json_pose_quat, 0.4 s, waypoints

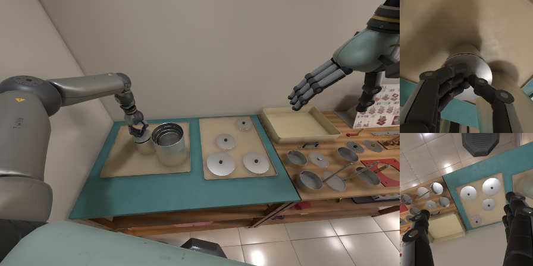R 471 -237 549, 0 0 -100, 0 100 0, 126, tips 0 -75 145, 23 74 147, 0 74 147, -23 74 147. L 615 451 155, 0 -1 -100, 61 -79 1, 6, tips 0 11 144, 23 -8 144, 0 -13 146, -23 -11 145. Base. Camera 134 16 753, 66 12 -74, 18 -98 0
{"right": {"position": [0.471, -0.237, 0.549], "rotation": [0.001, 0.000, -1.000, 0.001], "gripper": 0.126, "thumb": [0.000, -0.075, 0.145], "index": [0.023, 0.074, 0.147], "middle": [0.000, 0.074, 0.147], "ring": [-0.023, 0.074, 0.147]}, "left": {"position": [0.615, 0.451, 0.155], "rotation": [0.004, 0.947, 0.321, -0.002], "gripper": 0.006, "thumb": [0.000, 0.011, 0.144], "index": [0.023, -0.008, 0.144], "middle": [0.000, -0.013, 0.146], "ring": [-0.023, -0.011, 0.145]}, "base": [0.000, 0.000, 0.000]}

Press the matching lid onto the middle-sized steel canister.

{"right": {"position": [0.471, -0.238, 0.549]}, "left": {"position": [0.615, 0.451, 0.134], "gripper": 0.000, "thumb": [0.000, 0.004, 0.141], "index": [0.023, -0.007, 0.144], "middle": [0.000, -0.007, 0.144], "ring": [-0.023, -0.005, 0.143]}}
